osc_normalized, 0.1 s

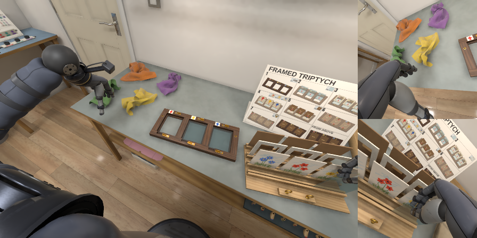R 465 -415 137, 0 0 -100, 99 11 0, 0, tips 15 40 125, 24 53 125, 6 53 126, -10 40 61, -21 40 55. L 423 436 226, -14 -6 -99, -90 -40 15, 96, tips 15 12 123, 21 -106 124, 4 -106 125, -13 -107 122, -28 -104 102. Base. Camera 123 27 614, 62 23 -75, 35 -94 0

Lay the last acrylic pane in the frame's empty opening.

[0.000, 0.000, 0.000, 0.000, 0.000, 0.000, 1.00, 0.000, 0.000, 0.000, 0.000, 0.000, 0.000, 0.000, 0.000, 0.000, 0.000, 0.000, 0.000, 0.000, 0.004, -0.009, 0.000, 0.000, 0.000, 0.000, 0.000, 0.000, -1.00, 0.000, 0.000, 0.000, 0.000, 0.000, 0.000, 0.000, 0.000, 0.000, 0.000, 0.000, 0.000, 0.000, 0.000, 0.000, 0.000, 0.000, 0.000]
